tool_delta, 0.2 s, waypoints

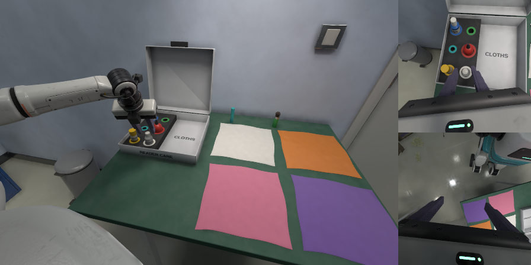R 385 23 -39, 0 100 0, -79 0 62, 128. L -207 397 564, -2 89 45, 100 0 5, 40. Base. Head 38 36. Camera 496, 0 59 81, 100 0 0

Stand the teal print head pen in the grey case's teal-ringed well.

R500500500 L509501478500500500500 B500500500 E499500
